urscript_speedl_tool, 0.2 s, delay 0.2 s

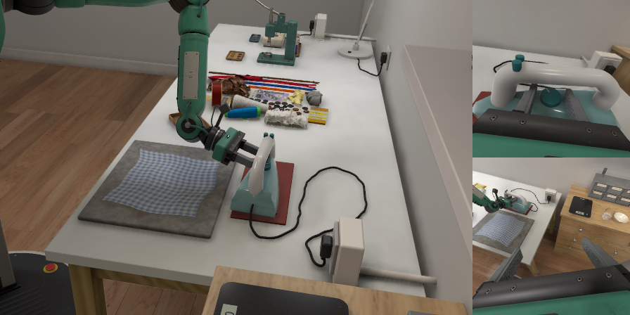R -467 298 732, 80 60 8, 25 -20 -95, 110. L 96 660 1121, 91 27 -31, -32 -1 -95, 50. Camera 759, 2 50 86, 100 -4 0

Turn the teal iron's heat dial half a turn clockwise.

speedl(in_tool([0.000, 0.000, 0.000, 0.00, 0.00, 0.00]), a=5) # right
rq_move(0) # right
speedl(in_tool([-0.001, 0.008, 0.002, 0.72, -0.01, -0.21]), a=5) # left
rq_move(139) # left
